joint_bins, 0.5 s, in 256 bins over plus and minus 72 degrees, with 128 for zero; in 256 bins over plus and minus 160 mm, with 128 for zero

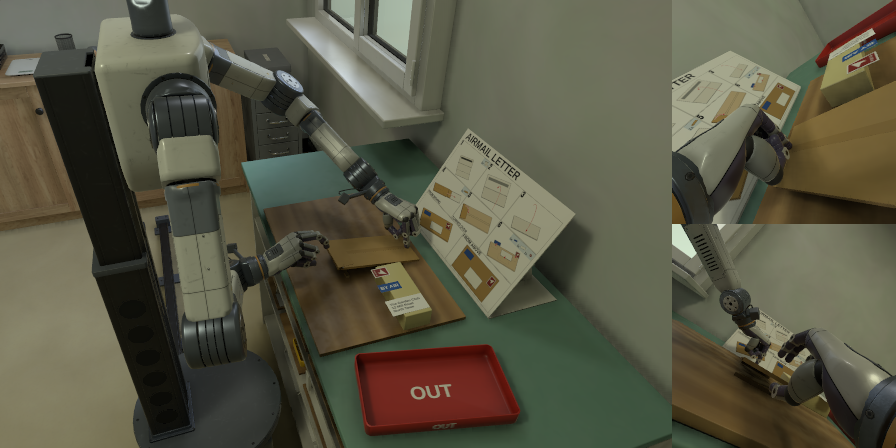R joints -3 40 -79 108 82 79 -65, 328 -110 73, 86 8 -50, 50 4 87, 42, tips 15 18 124, 24 75 125, 6 76 125, -10 40 66, -22 39 60. L joints 59 16 -100 68 22 -1 45, 579 -96 31, 21 -37 -91, -45 79 -42, 0, tips 21 -44 80, 17 -48 124, 7 -44 74, -10 -40 66, -23 -38 59. Torso joints 792. Base. Camera 58 -1005 854, 27 76 -60, 95 -32 2

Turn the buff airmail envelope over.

128 123 129 122 128 130 128 114 128 128 128 128 128 128 128 128 128 128 128 128 128 128 128 128 128 128 128 128 128 128 0 128 128 128 128 127 128 128 128 128 128 128 128 128 128 128 128 128 128 128
